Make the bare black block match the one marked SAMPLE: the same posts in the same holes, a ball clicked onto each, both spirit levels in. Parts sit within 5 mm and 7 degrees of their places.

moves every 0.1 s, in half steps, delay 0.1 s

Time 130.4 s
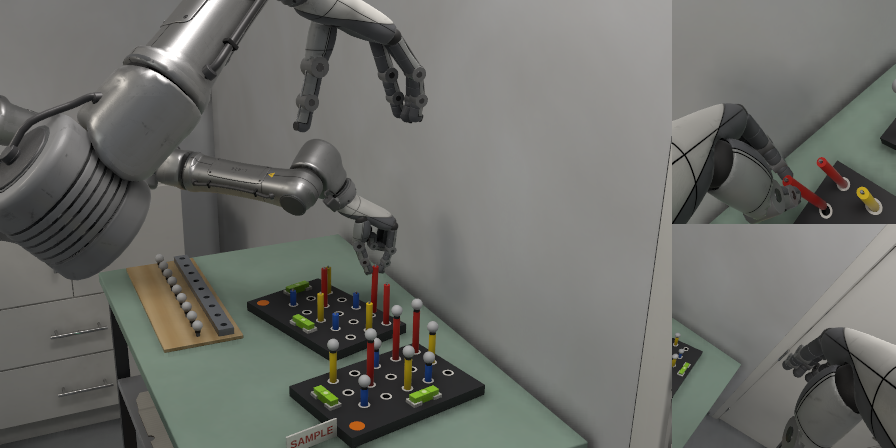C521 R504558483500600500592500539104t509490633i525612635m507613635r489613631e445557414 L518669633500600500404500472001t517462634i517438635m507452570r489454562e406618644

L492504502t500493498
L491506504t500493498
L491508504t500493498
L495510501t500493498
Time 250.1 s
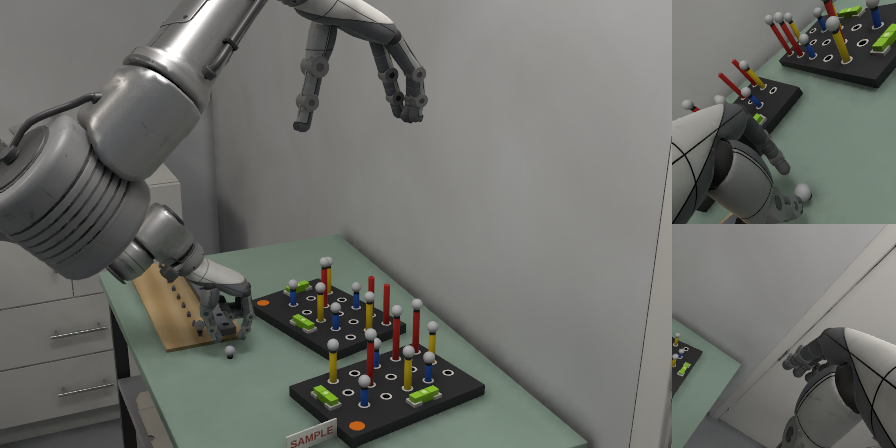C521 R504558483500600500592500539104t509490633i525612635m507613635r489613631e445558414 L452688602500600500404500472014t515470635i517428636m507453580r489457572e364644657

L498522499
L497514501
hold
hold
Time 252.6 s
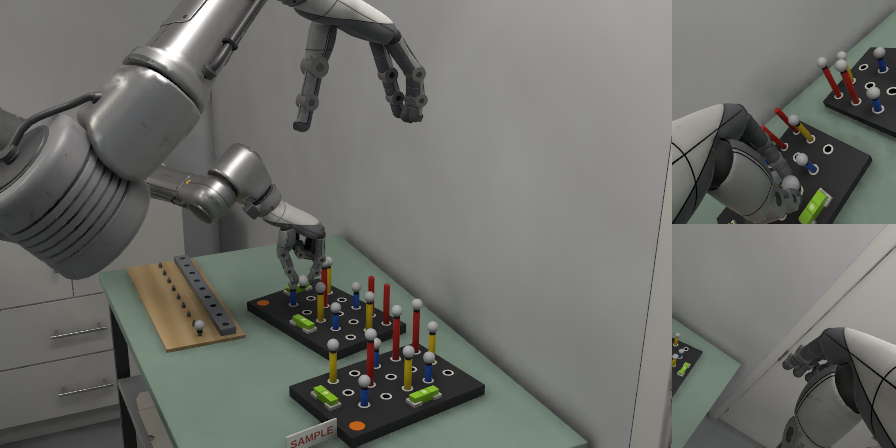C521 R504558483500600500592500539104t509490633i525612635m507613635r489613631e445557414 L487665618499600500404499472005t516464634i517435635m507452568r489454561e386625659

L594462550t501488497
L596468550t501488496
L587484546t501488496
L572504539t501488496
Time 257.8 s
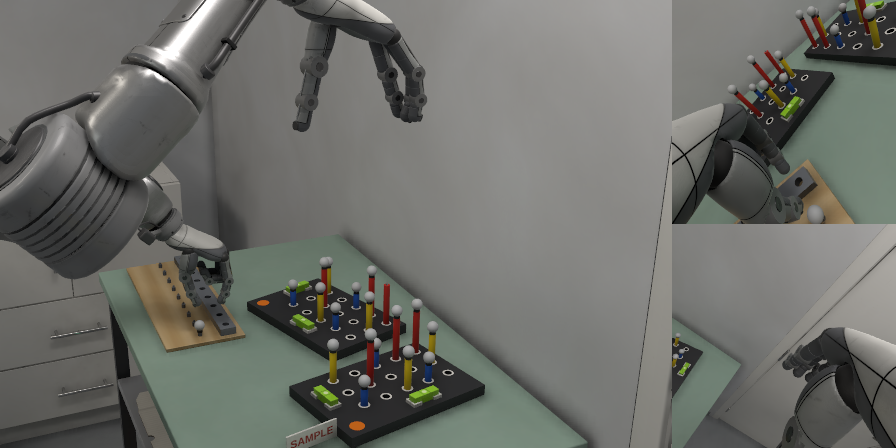C521 R504558483500600500592500539104t509490633i525612635m507613635r489613631e445557414 L439679619501600500403501475015t515471634i516427636m507453580r489457571e347634670

L480522497
hold
hold
hold
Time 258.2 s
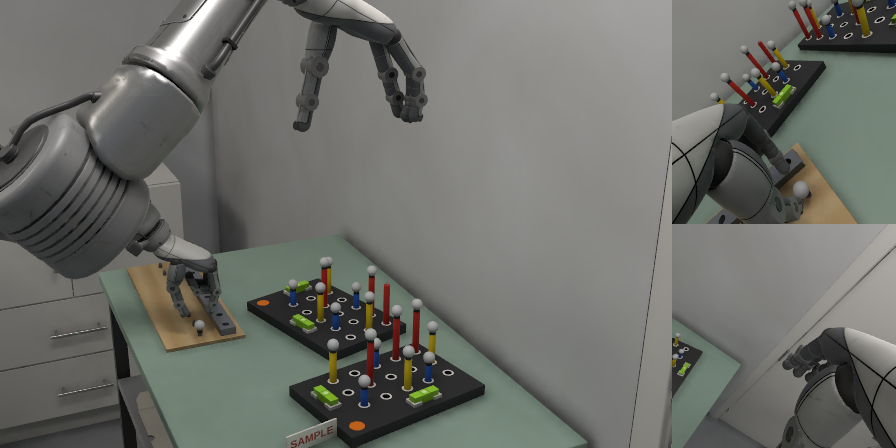C521 R504558484500600500592500539104t509490633i525612635m507613635r489613631e445557414 L435683618500600500403500475015t515471634i516427636m507453580r489457571e342636669

hold
L502504501
L503512502
L503518502
L499522502
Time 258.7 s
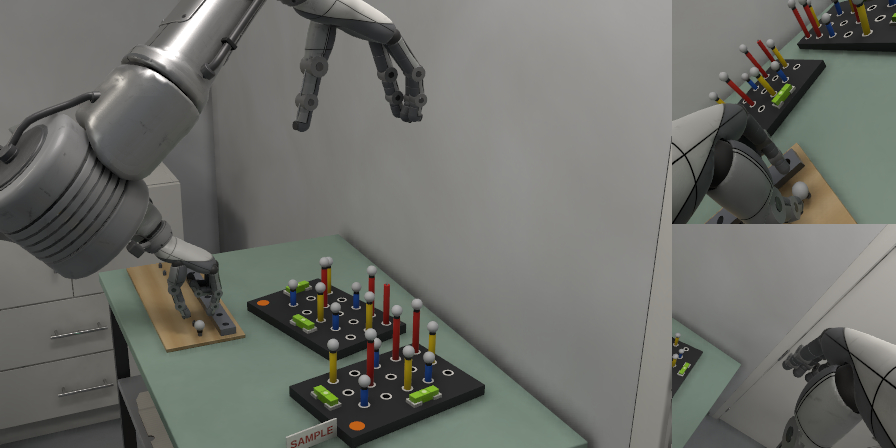C521 R504558484500600500592500539104t509490633i525612635m507613635r489613631e445557414 L436684619500600500403500475015t515471634i516427636m507453580r489457571e342636669

L497524501
L497520501
L497510501
hold
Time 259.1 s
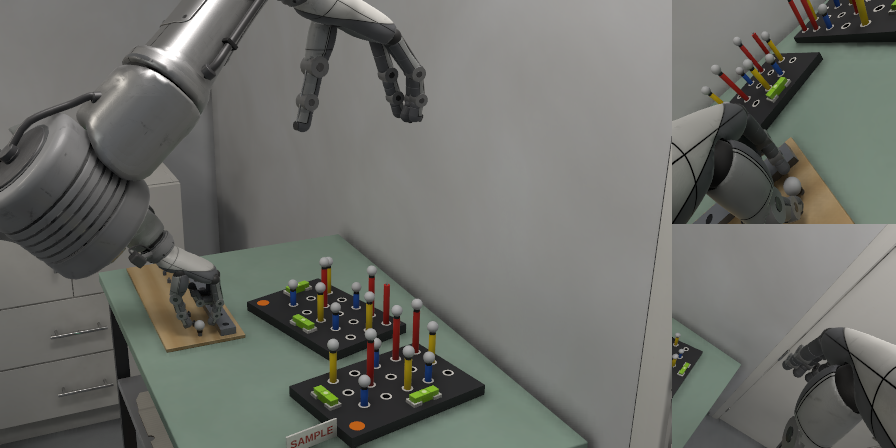C521 R504558484500600500592500539104t509490633i525612635m507613635r489613631e445557414 L436689619500600500403500475015t515471634i516427636m507453580r489457571e341638668

hold
hold
Lt501497500i500505500
Lt501495500i500506500
Li500506500
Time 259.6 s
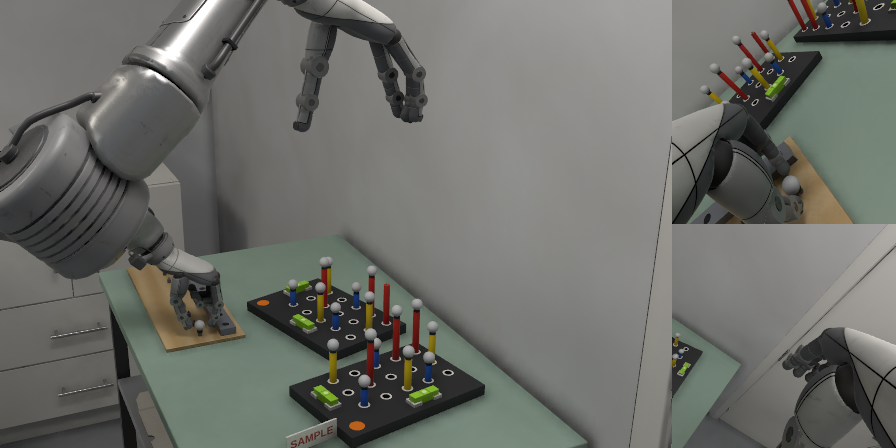C521 R504558483500600500592500539104t509490633i525612635m507613635r489613631e445557414 L436690619500600500403500475012t515470634i516429636m507453580r489457571e341639668

Lt501496500i501507500
Lt501496500i501507500
Lt500499500i500503499
Lt500495498i500506497m500500499r500500499
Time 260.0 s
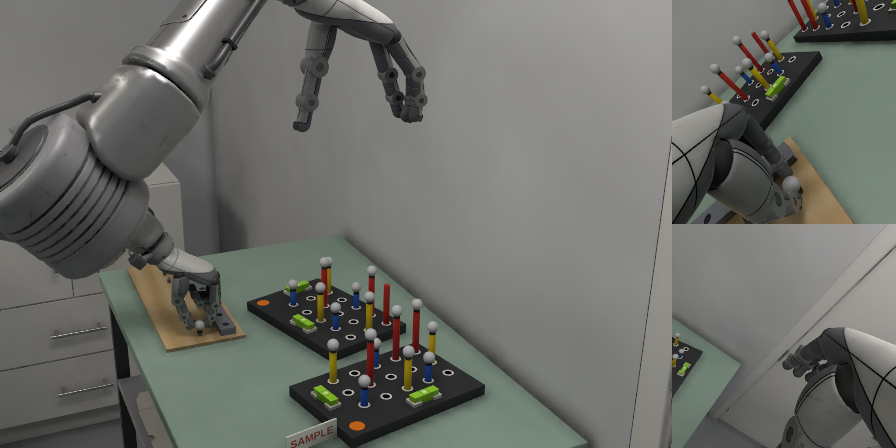C521 R504558483500600500592500539104t509490633i525612635m507613635r489613631e445557414 L436690619500600500403500475007t516466635i517435637m507453580r489457571e341639668

Lt501490497i501510496m500500497r500500497
Lt501487496i502512496
Lt501487496m500500497r500500497
L498490499t501487496m500500497r500500497
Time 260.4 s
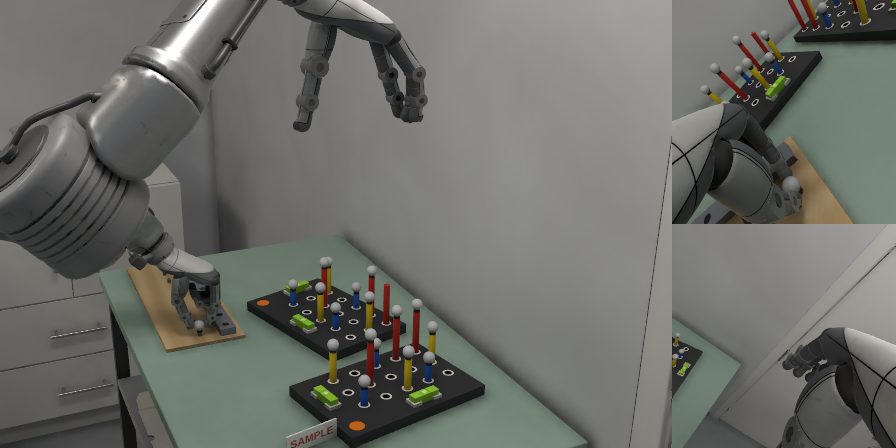C521 R504558484500600500592500539104t509490633i525612635m507613635r489613631e445557414 L436690619500600500403500475005t516466634i517436635m507453577r489457569e341639668

L498472499t501488497m500500497r500500497
L506460501t501488497m500500497r500500497
L518458502t501488497m500500497r500499497
L542460504t501488496m500500497r500499497e551478508
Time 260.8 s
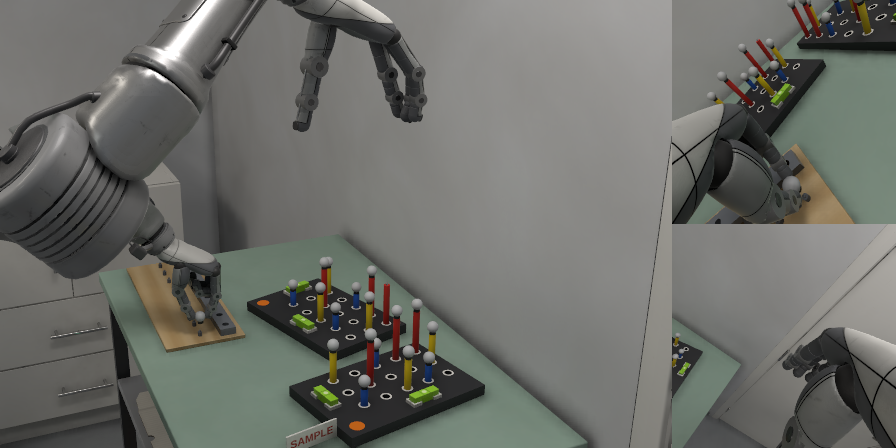C521 R504558483500600500592500539104t509490633i525612635m507613635r489613631e445557414 L437684619500600500403500475005t516465634i517436635m507452574r489456565e343637668

L571458506t501488496m500500497r500499497
L589460508t501488496m500500497
L599460507500498500500t501488497m500500497r500499498
L601462508500498500500t501488497m500499497
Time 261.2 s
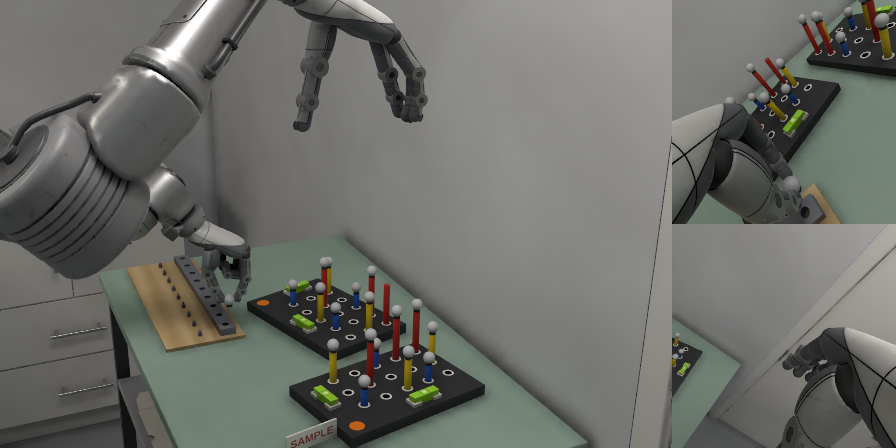C521 R504558484500600500592500539104t509490633i525612635m507613635r489613631e445558414 L453676620500600500403500475005t516465634i517436635m507452570r489455561e356633669

L601464508t501488497r500498499e588474479
L601466508t501488496e585472477
L601466508t501488496e583472471
L602470509501498498500t501488496e582474466
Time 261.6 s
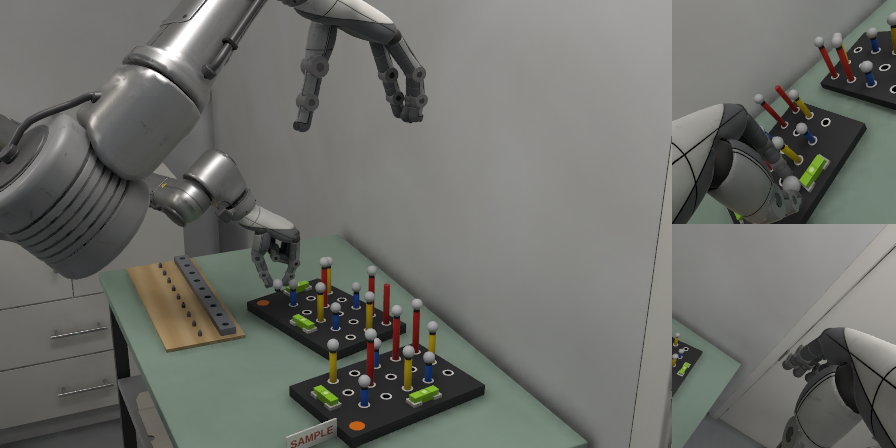C521 R504558483500600500592500539104t509490633i525612635m507613635r489613631e445557414 L476669621499600500403499474006t516465634i517436635m507451568r489453560e375628664

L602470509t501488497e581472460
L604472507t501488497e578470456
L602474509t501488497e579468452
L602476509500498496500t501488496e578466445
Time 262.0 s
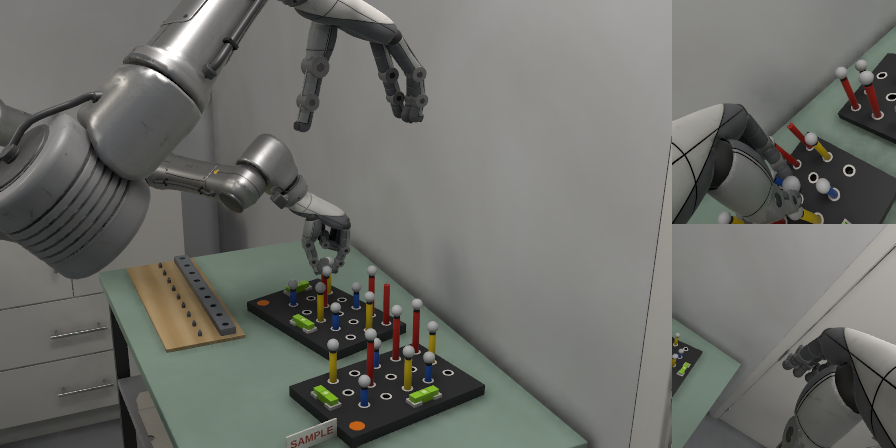C521 R504558483500600500592500539104t509490633i525612635m507613635r489613631e444557413 L498663623498600500404498473006t516465634i517436635m507451568r489453560e392621656

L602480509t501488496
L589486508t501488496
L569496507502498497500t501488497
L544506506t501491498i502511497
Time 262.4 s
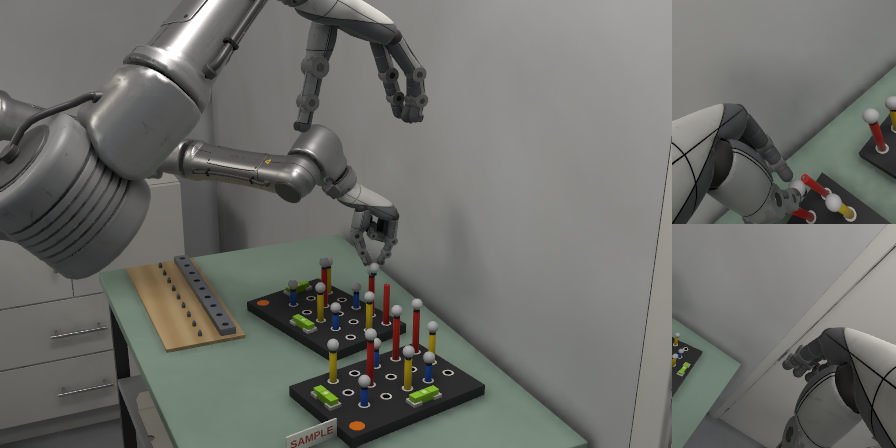C521 R504558483500600500592500539104t509490633i525612635m507613635r489613631e444557413 L519660624499600499404499473000t517458632i518443633m507451568r489453560e408614644

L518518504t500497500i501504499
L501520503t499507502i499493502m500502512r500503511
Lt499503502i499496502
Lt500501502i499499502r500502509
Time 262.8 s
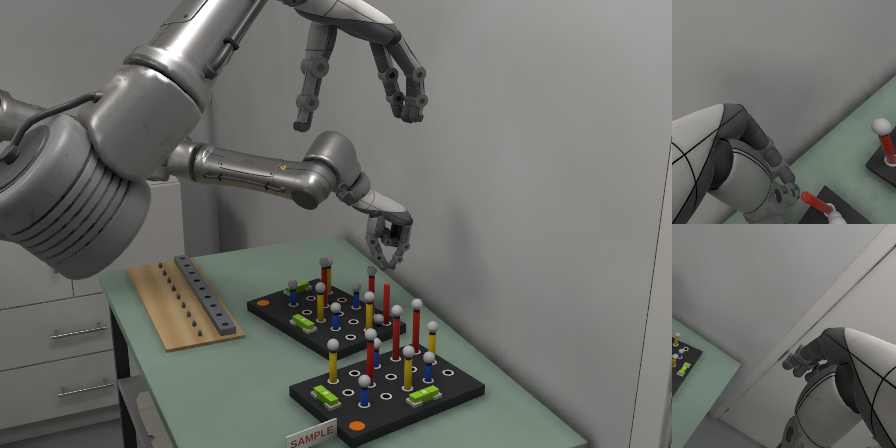C521 R504558483500600500592500539104t509490633i525612635m507613635r489613631e444557413 L524663624500600500404500472000t517460633i518441634m507453574r489456566e412613638

Li500502501m500499503
L497498501t501495500i501505500
L497500501500504500500t499504500i499494500
L497504501500512500500t499508500i499490500
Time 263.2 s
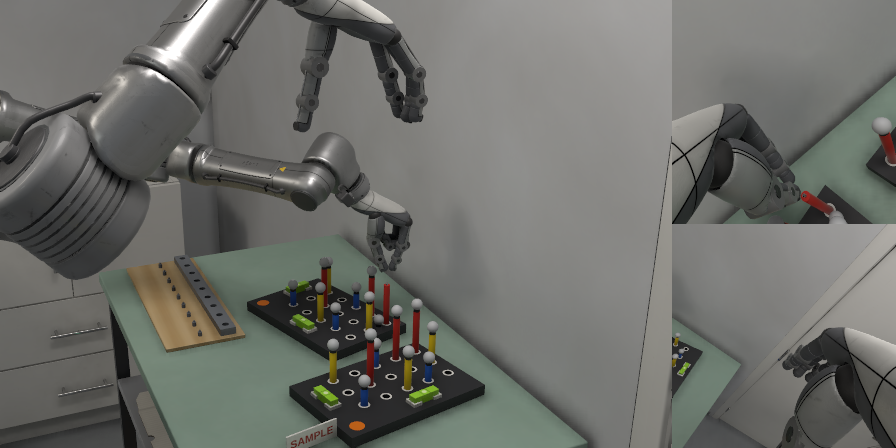C521 R504558483500600500592500539104t509490633i525612635m507613635r489613631e444557413 L524663624500600500404500472000t517459634i518442636m507453580r489456571e412613638

L496510502500520500500
L493512503498524499500t499505500i499494500
L493512503498522499500
L496512502500514500500
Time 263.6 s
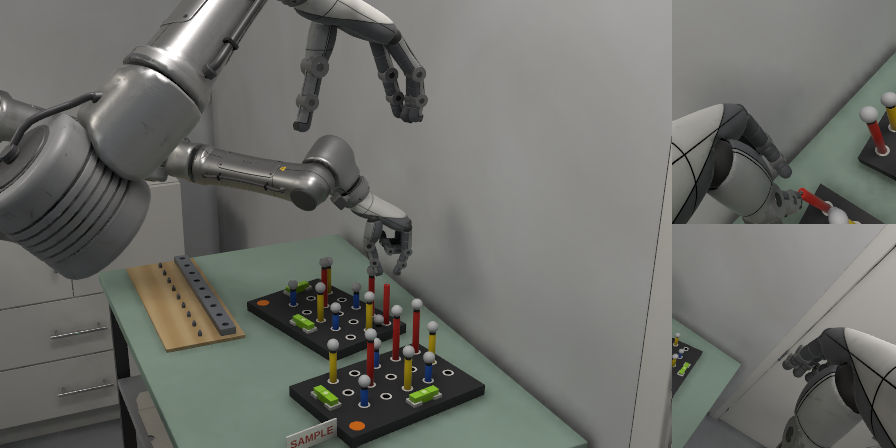C521 R504558483500600500592500539104t509490633i525612635m507613635r489613631e444557413 L524666624500600500401500486008t516466634i517432636m507453580r489456571e411613639

L497508501500506500500
hold
hold
hold
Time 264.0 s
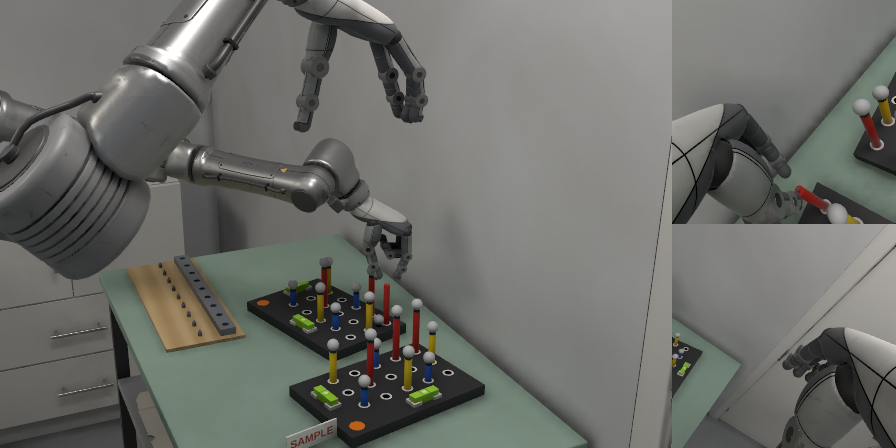C521 R504558483500600500592500539104t509490633i525612635m507613635r489613631e444557413 L524667624500600500400500491008t516467634i516432636m507453580r489456571e411614639

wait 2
L496516500
L496532500
L496534500
L496522500
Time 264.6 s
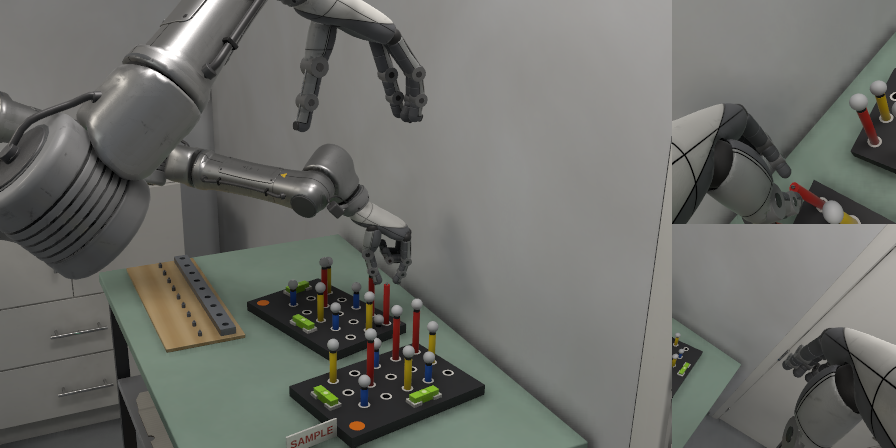C521 R504558483500600500592500539104t509490633i525612635m507613635r489613631e444557413 L524671624500600500400500491008t516467634i516432636m507453580r489456571e411615638

L495510501
hold
L497498501
hold
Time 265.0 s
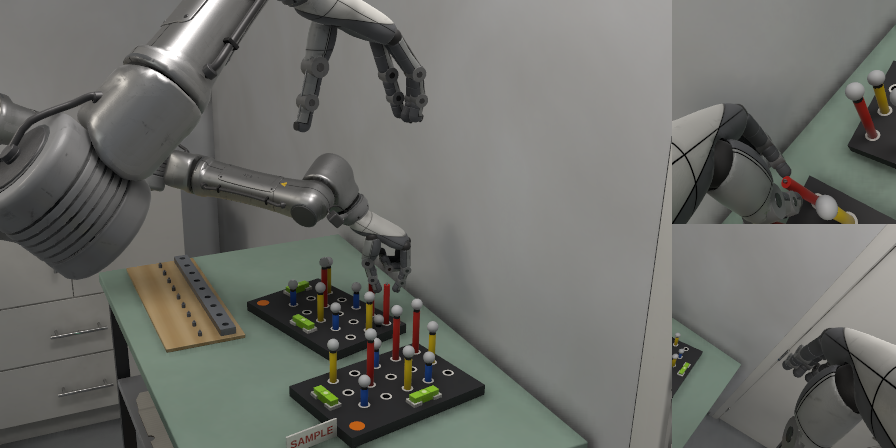C521 R504558483500600500592500539104t509490633i525612635m507613635r489613631e444557413 L523674624500600500400500491008t516467634i516432636m507453580r489456571e410617638

hold
Lt500497500i500502500
Lt501494500i501506500
hold
